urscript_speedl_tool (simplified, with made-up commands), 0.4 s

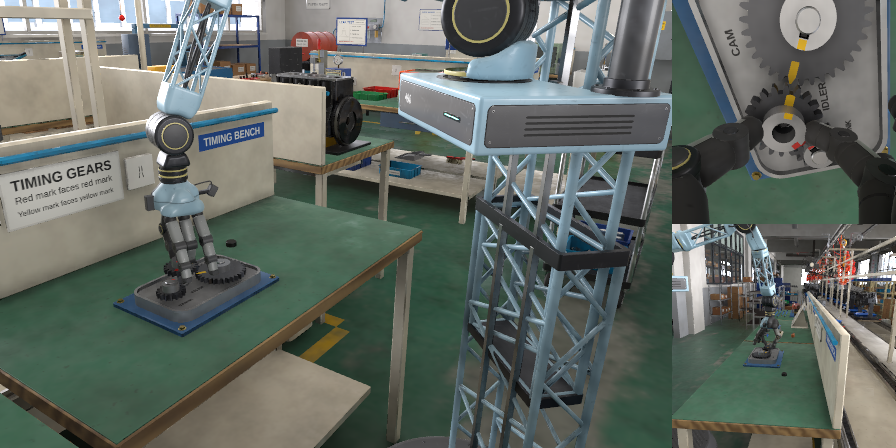R -341 496 1102, 0 100 -1, 64 0 -77, 33, tips 0 -29 175, 30 96 176, 0 27 177, -30 96 176. Camera 1416, 1 35 94, 100 -2 0

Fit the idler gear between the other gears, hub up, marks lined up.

speedl(in_tool([-0.001, -0.001, 0.025, 0.00, 0.00, 0.00]), a=5)
rq_move(225)
set_thumb([0.000, 0.000, 0.000])
set_index([0.000, 0.000, 0.000])
set_middle([0.000, 0.000, 0.000])
set_ring([0.000, 0.000, 0.000])
